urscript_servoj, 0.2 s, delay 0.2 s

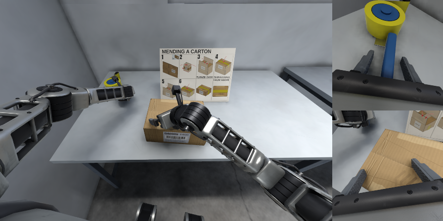R joints 38 12 -58 112 -159 74 28, 445 82 121, 55 51 -67, 67 -74 -1, 110. L joints 70 31 -101 51 -155 53 100, 671 399 22, 62 54 -57, 66 -75 0, 65. Torso joints 386. Base. Head 10 46. Camera 119 14 490, 69 12 -72, 18 -98 0
servoj([0.6566, 0.2172, -1.0116, 1.9511, -2.7807, 1.2927, 0.4834]) # right
rq_move(0) # right
servoj([1.2177, 0.5457, -1.7583, 0.8816, -2.7136, 0.9232, 1.7440]) # left
rq_move(104) # left
set_torso([0.386])
set_base([0.000, 0.000, 0.0000])
set_head([0.1782, 0.7981])

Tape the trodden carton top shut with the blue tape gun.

servoj([0.6580, 0.2151, -1.0200, 1.9356, -2.7776, 1.2962, 0.4759]) # right
servoj([1.2167, 0.5418, -1.7571, 0.8727, -2.7134, 0.9195, 1.7419]) # left
rq_move(255) # left
set_base([0.000, 0.000, -0.0003])
